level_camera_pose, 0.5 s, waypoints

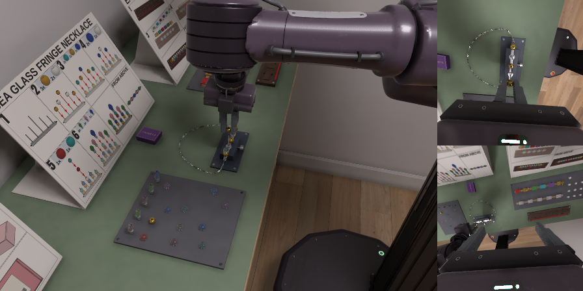R 9 363 981, 0 100 0, 35 0 94, 110. L 28 630 735, 0 100 0, 97 0 -26, 13. Camera 724, 0 68 73, 100 -1 0
R502591495500600500535500594110 L507658434500600500597500474013

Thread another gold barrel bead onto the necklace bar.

L507660434500600500597500474000
